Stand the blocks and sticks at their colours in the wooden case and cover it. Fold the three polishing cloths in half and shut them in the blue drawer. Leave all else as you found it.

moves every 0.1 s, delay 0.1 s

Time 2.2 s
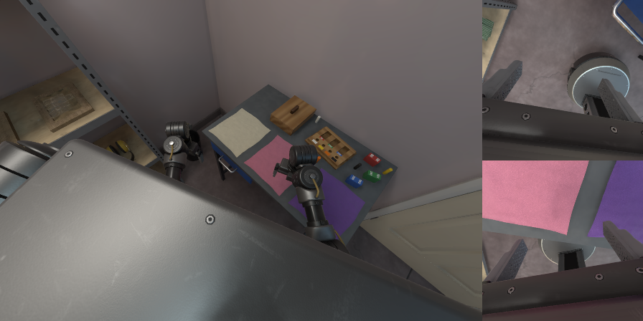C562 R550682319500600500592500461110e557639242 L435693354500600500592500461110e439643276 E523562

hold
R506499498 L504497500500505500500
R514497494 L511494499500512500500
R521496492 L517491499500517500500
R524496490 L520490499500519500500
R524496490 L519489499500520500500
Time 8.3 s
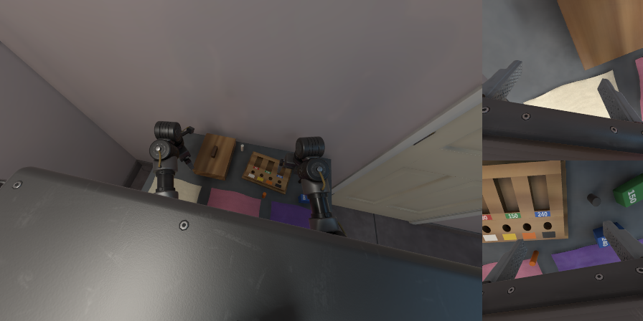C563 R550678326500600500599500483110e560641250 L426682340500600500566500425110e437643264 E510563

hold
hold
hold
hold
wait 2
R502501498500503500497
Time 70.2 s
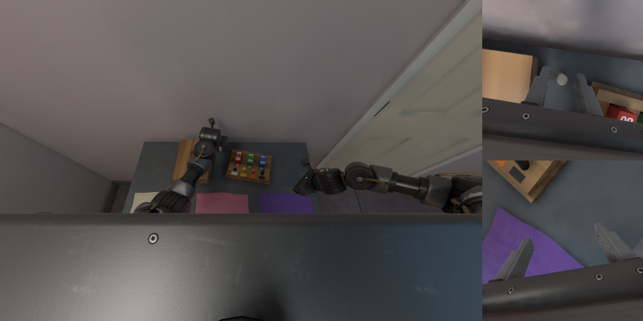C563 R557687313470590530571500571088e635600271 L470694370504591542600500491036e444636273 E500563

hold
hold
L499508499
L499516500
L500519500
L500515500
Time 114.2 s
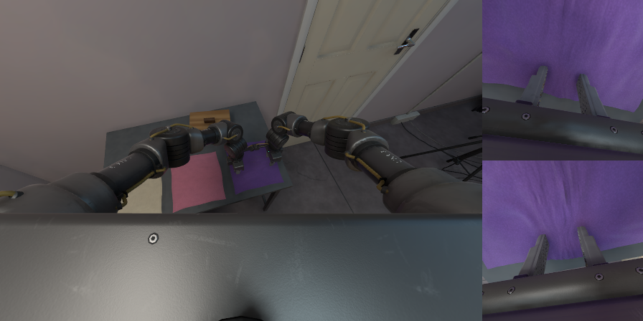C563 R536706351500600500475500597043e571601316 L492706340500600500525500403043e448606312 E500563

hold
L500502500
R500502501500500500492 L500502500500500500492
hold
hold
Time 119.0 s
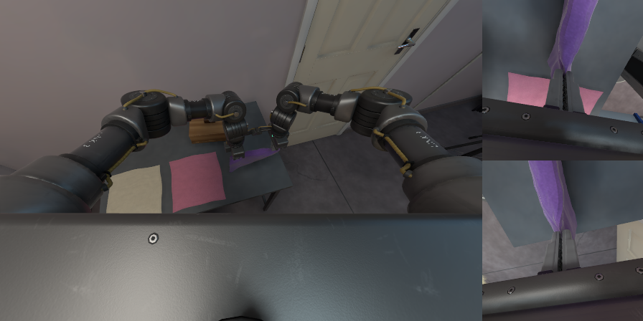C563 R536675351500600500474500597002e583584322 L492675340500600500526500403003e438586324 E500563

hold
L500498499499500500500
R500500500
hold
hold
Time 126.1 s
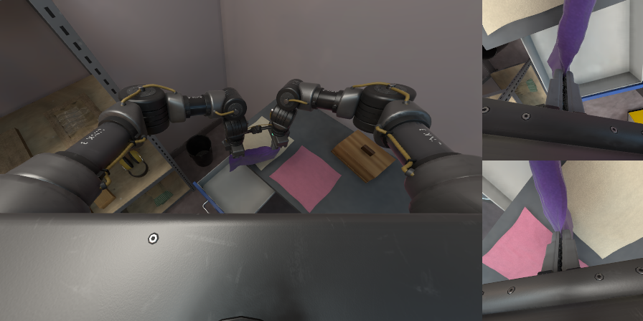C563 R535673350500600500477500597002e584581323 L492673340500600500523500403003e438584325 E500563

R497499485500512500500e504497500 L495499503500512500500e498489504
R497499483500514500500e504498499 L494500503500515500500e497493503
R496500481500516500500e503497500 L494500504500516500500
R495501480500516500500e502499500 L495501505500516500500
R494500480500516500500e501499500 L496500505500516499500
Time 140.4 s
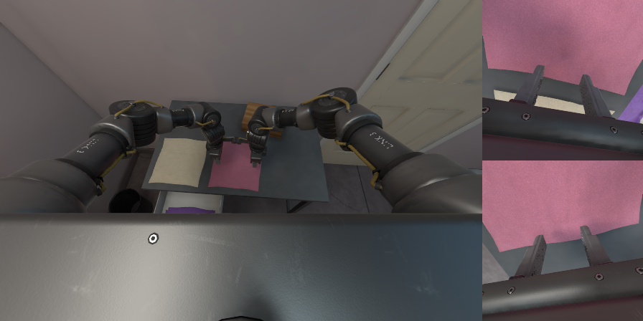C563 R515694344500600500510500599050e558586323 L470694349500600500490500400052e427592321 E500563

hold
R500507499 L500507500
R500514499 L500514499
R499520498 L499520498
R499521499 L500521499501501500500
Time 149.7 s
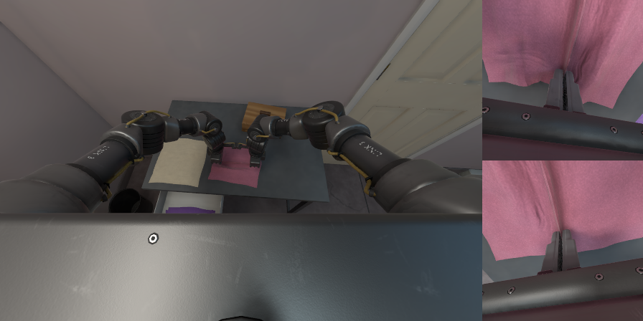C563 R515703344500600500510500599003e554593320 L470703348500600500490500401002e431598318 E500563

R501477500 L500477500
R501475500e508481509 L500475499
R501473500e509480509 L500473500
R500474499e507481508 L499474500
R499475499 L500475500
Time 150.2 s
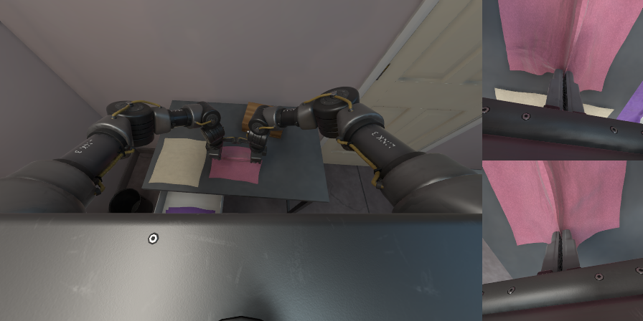C563 R515692344500600500510500599003e559585324 L470692348500600501490501401002e425592321 E500563

R500476500 L500476500
R500479500 L500479499
R500480500 L500480499
R500482500 L500482500
R501484500 L500484500e498488505
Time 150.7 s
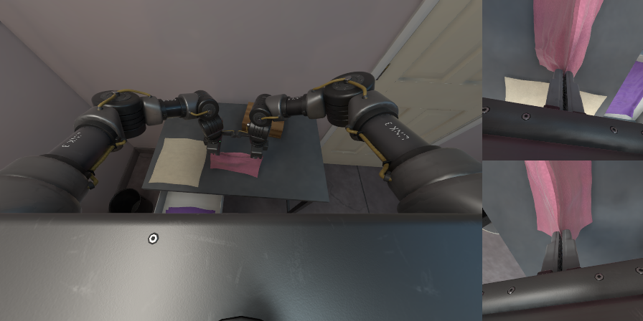C563 R515680344500600500510500599003e563577327 L470680348500600500490500401002e421586323 E500563

R500486500 L500486500
R500488499 L500488500
R500489500 L500490500
R500492500 L500492499e500491503
R500495500 L500495500
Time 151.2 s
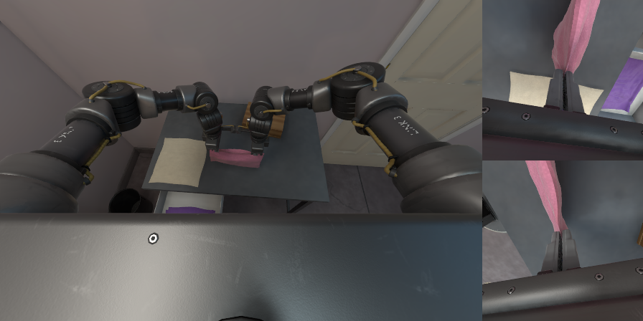C563 R515673344500600500510500599003e565573328 L470673348500600500490500401002e420581325 E500563

hold
hold
hold
hold
hold
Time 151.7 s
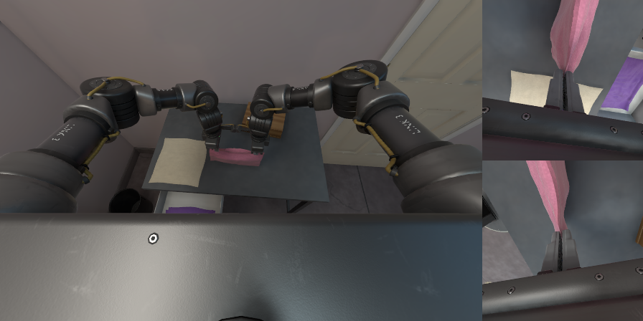C563 R515672344500600500510500599003e565572328 L470672348500600500490500401002e420579326 E500563

hold
hold
hold
hold
hold
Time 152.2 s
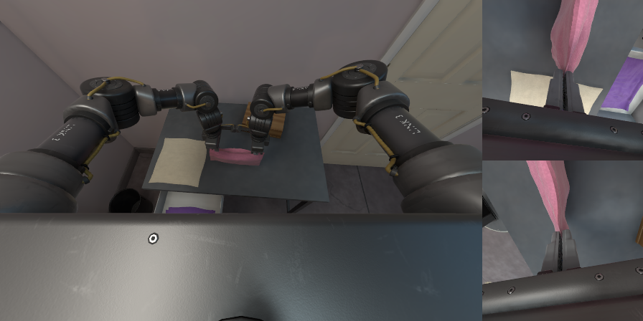C563 R515672344500600500510500599003e565572328 L470672348500600500490500401002e420579326 E500563

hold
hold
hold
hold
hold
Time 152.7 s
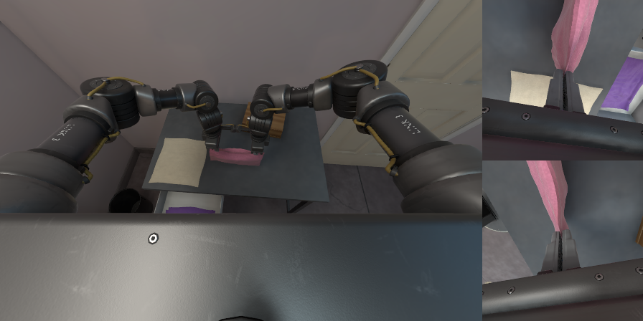C563 R515672344500600500510500599003e565572328 L470672348500600500490500401002e420579326 E500563

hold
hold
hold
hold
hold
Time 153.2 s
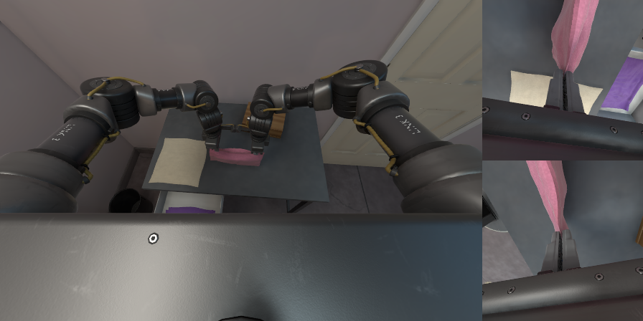C563 R515672344500600500510500599003e565572328 L470672348500600500490500401002e420579326 E500563

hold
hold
B499500506
B498500517
B497500531
R498499499 L497499499 B496500542
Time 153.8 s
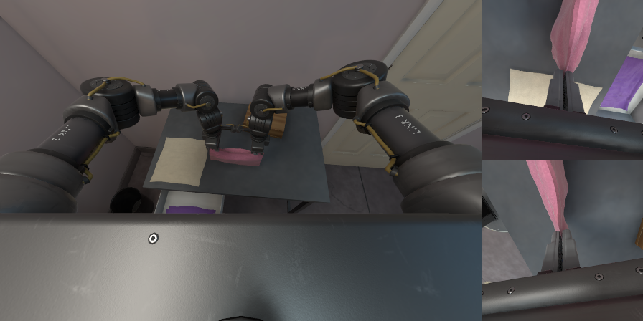C563 R514672344499600500510500599003e564572328 L470672348500600500490500401002e420579325 E500563

R497499499 B495500553
B494500561
R499500499 L499500499 B493500569
B492499574
R500500499 B492499578
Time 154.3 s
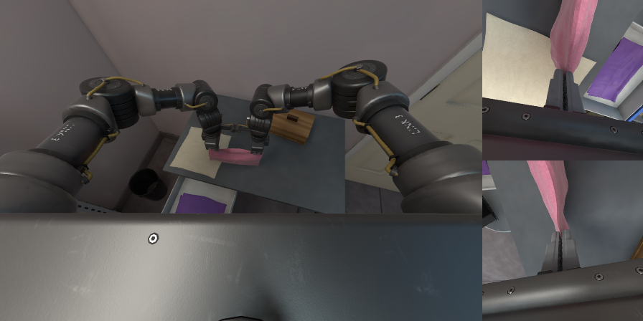C563 R514672344500600500510500599003e565572328 L470672348500600500490500401002e420579325 E500563

L499499499 B492499579
B492499577
B492499574
B493499571
B494500563
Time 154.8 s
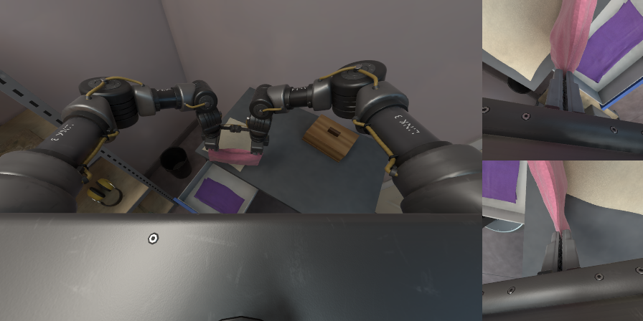C563 R514672344500600500510500599003e565572328 L470672348500600500490500401002e420579325 E500563

B494500554
L501500500 B495500544
B497500533
R502500500 L502500500 B498500521
hold
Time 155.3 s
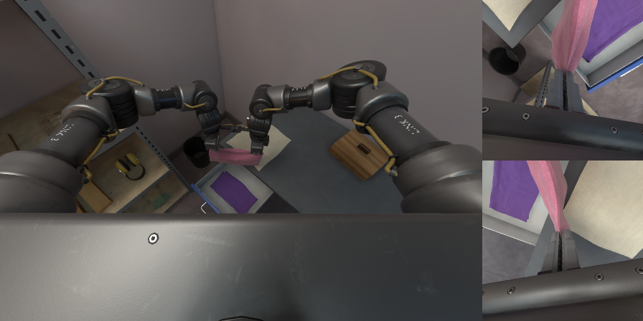C563 R514672344500600500510500599003e565572329 L470672348500600500490500401002e420579326 E500563

R503500500 L503500501
L502500500
hold
hold
hold
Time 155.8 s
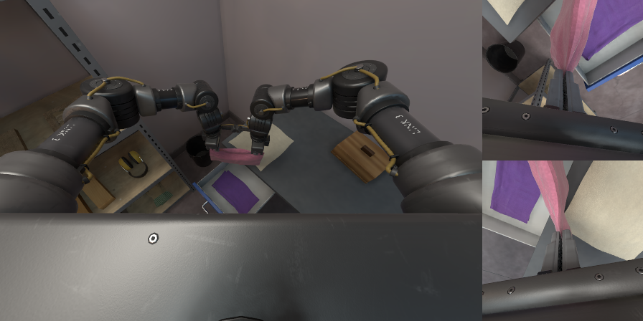C563 R515672344500600500510500599003e565572328 L470672348500600500490500401002e420579326 E500563

hold
hold
L501500500
hold
R500500499
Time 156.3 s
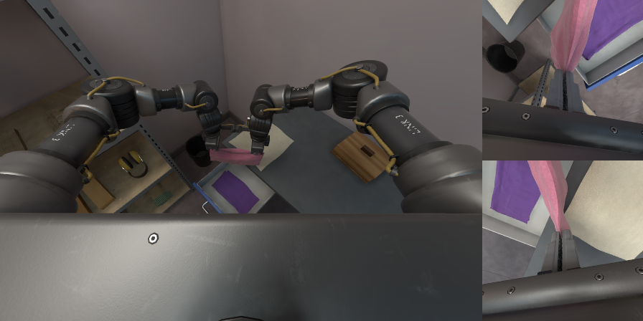C563 R515672344500600500510500599003e565572328 L470672348500600500490500401002e420579326 E500563

R501500495500503500500 L502500500500503500500
R503500491500506500500 L505500500500506500500
R505500486500510500500 L508500500500510500500
R507501481500513500500 L510500500500512500500
R507501477500515500500 L512501500500515500500
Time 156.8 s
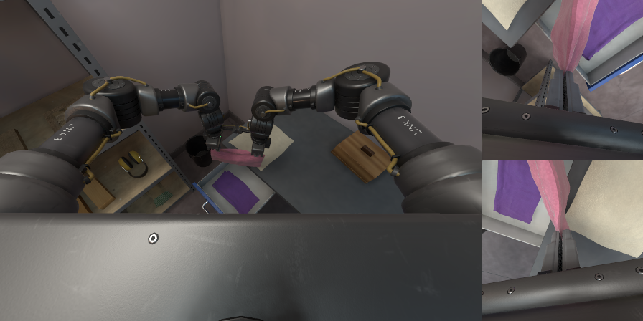C563 R516672341500600500518500598003e567573328 L472672348500600500482500402002e422579326 E500563

R507501476500516499500 L514501500500516500500
R506501476500516500500 L514501500500516500500
R505502476500516500500 L515501500500516500500
R505501477500516500500 L516501499500517500500
R504501477499516500500 L517500499500517500500
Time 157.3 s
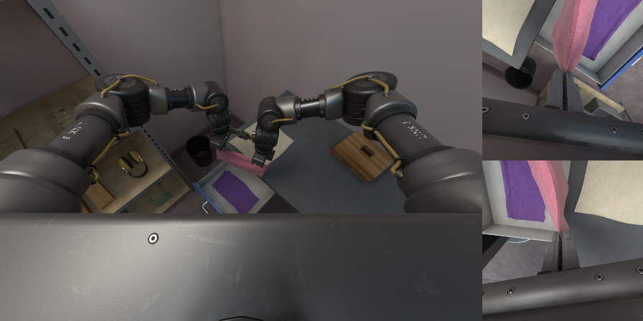C563 R519673329500600500544500590003e573577326 L479673348500600500457500410002e429578327 E500563

R504501477499516500500e504505498 L517500498500516500500
R503503478500516500500e501502499 L518502498500516500500
R503511480500515499500e499507498 L516511498501515500500
R501521483500512500500e499516494 L513521498501512500500
R501528489499507500500 L508529498500507500500
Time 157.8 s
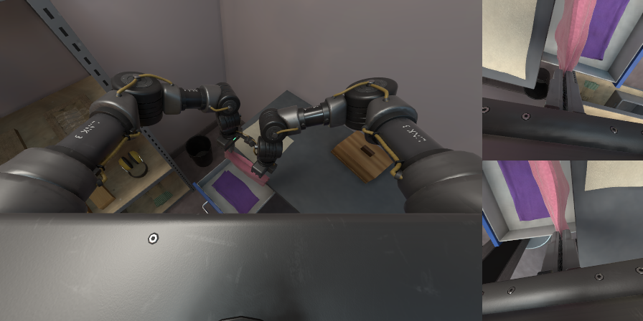C563 R520674319500600500564500577003e575580325 L487674348500600500435500424002e438578327 E500563

R501530496500503500500 L503530500
R500529499 L500529500
R500525500 L499525501
R500520500 L500520500
R500517500 L500517500
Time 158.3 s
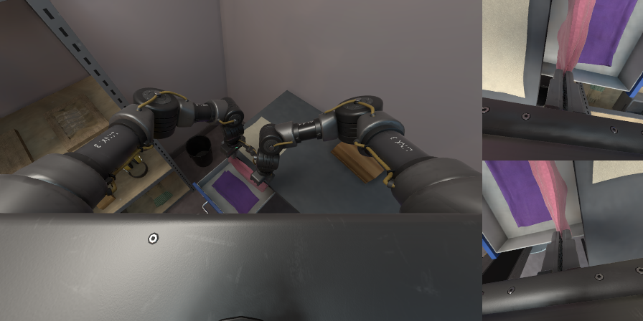C563 R521689315500600500571500570003e574590321 L489689347500600500429500430002e444586323 E500563

R501515501 L501515502
R503515502 L503515503
R505518504 L504518504
R504520504 L504520504
R500519499 L499520499
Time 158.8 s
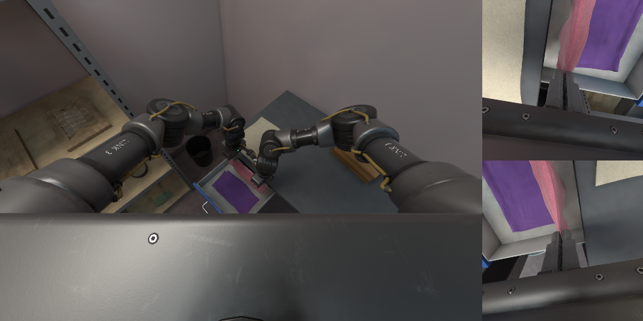C563 R522697317500600500571500570003e574595318 L490697348500600500429500430002e450592320 E500563

R493517493e490510496 L494517494
R489515488 L488515488
R486513487 L486513487
R486513487 L486513487
R487514486 L486514487
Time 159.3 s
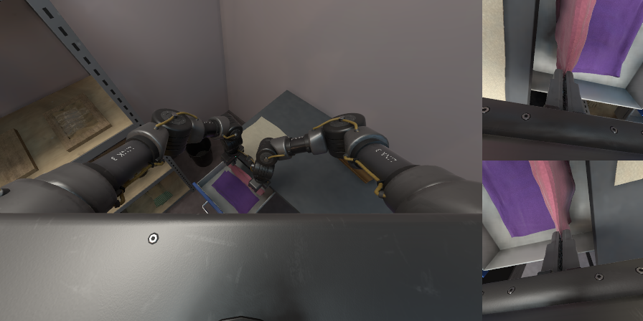C563 R519705313500600500571500570003e569601316 L487705345500600500429500430002e449597317 E500563

R488515487 L488515487
R489516488 L489516488
R489516489 L488516488
R488516488 L488516489
R489516488 L489516489
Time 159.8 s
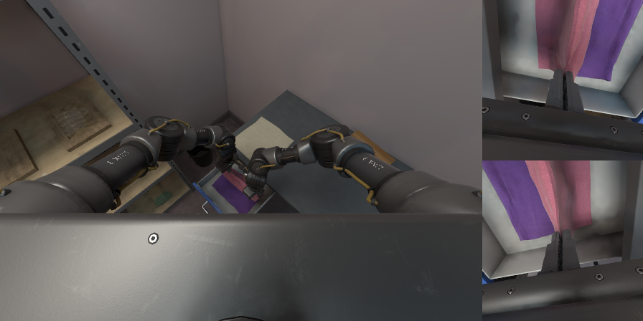C563 R512713307500600500571500570003e562607311 L481713339500600500429500430002e442602315 E500563

R489517488 L489517489e495508494
R489517489 L488517489
R488516488 L488517489
R489516488 L488517488
R488515488e484509490 L489515489
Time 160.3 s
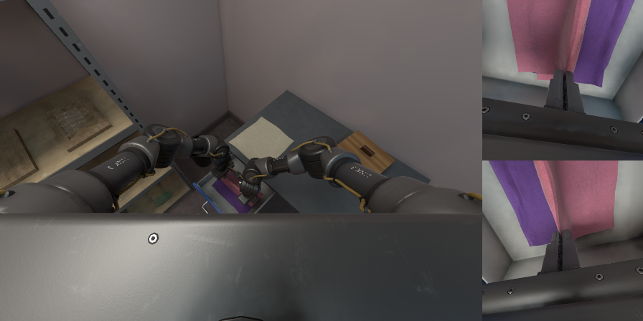C563 R507722302500600500571500570003e555614306 L475722333500600500429500430002e439607312 E500563

R490514489e485507490 L489513489
R490511489 L489511490
R491509490 L490510490
R492508491 L492508491
R493506493 L493506494
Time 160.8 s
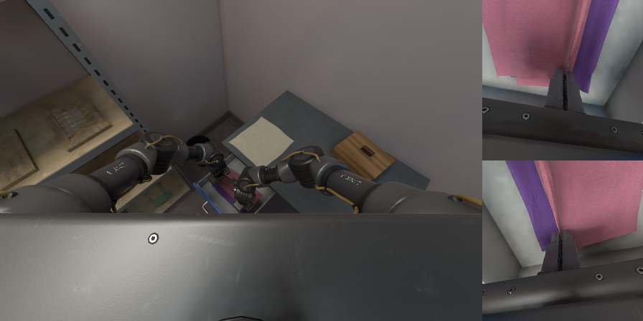C563 R501728296500600500571500570003e549618300 L470728328500600500429500430002e436611309 E500563

R495505494 L494504495
R497502497 L496503497
hold
R500500500 L500500500
hold
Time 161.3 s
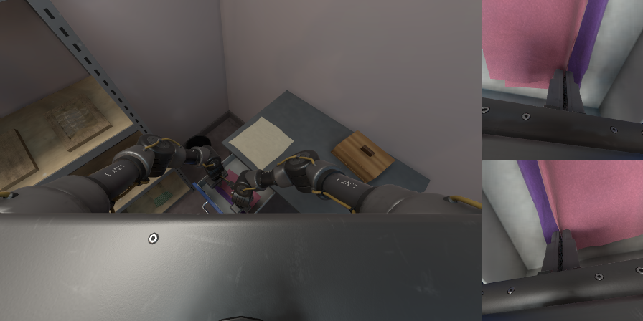C563 R499730294500600500571500570003e546619298 L468730326500600500429500430002e433612308 E500563

hold
hold
R500500500500500500513 L500500500500500500513
hold
R501500500
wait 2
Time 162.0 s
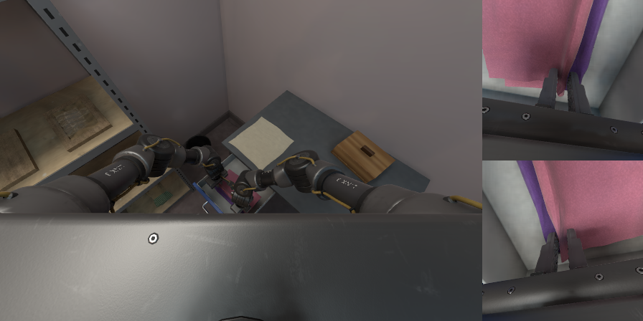C563 R499730294500600500571500570016e546619298 L468730326500600500429500430015e433612308 E500563

hold
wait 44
R499500499500500500503 L499500499500500500503
R497501497 L498501497
R495501495 L496501495
R494501493 L494501494
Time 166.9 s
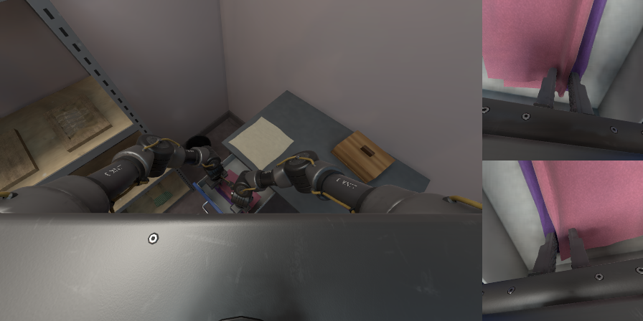C563 R498731293500600500571500570019e546619298 L467731325500600500429500430018e433612308 E500563

R493500492 L492500493
R492499491 L491499492
R491498491 L491498491
R490497491 L491497490
R491494492500500500504 L492494491500500500504
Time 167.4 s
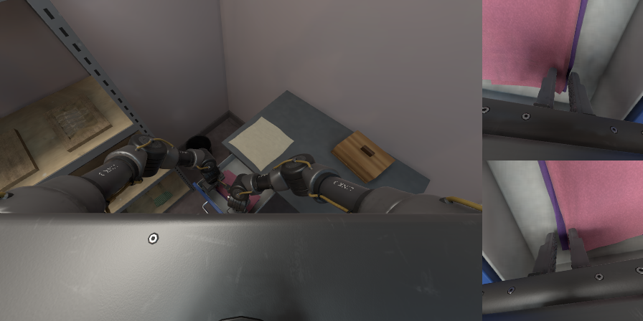C563 R495730289500600500571500570019e543621296 L463730321500600500429500430018e428612308 E500563

R494489494 L494489494
R497484497500500500508 L497484498500500500508
R500481500e504492512 L499481500
R502480502500500500504e505490513 L502480502500500500504
R505480504 L504480504
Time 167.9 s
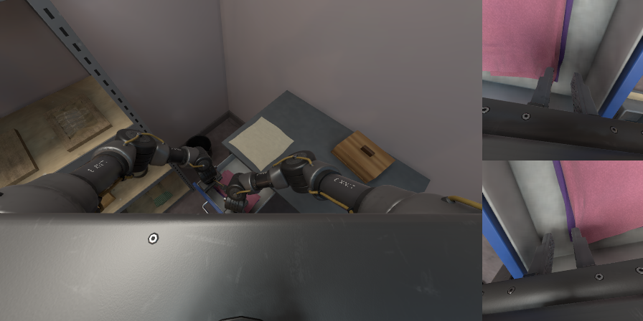C563 R493723287500600500571500570031e543619298 L461723319500600500429500430030e420608310 E500563

R506482506500500500504 L506482506500500500504
R507484506 L507484506
R508485507500500500504 L508485507500500500504e505489509
R508485507 L508485507
R507486508500500500503 L507486508499500500503
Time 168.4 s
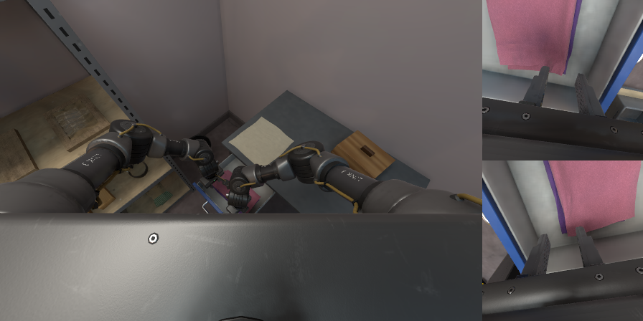C563 R496715290500600500571500570039e548615303 L465715322500600501429501430038e420603314 E500563

R507487508 L506487506
R506488506 L507488507500500500500
R506489506 L506488506
R506489505500500499505 L506489506500500500505
R505490505 L506490505
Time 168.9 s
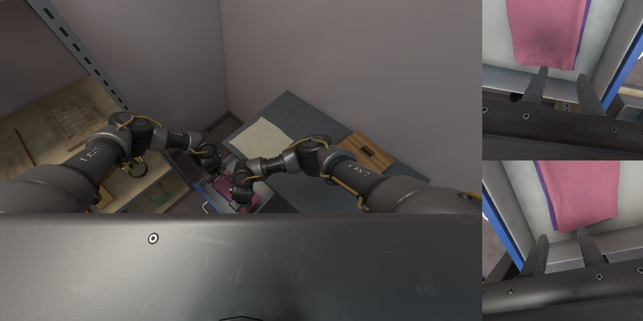C563 R499709294500600501571500570046e552611307 L468709326500600500429500430046e421599317 E500563

R505490505 L506490505
R505491505 L505491504
R505492504500500500504 L504492504500500500504
R504493504e504493506 L504493504
R503493504 L504493504
